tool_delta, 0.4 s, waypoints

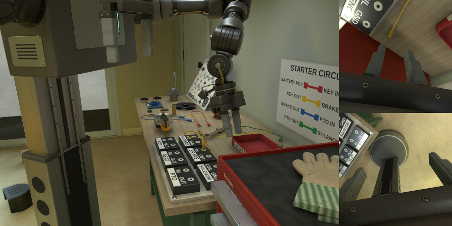R -73 34 519, 0 100 0, -42 0 -91, 110. L 192 302 772, 18 96 -23, 78 0 63, 34. Base. Camera 454, -1 29 96, 100 3 0

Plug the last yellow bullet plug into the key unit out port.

R500500500 L484490606507471518500 B500500500
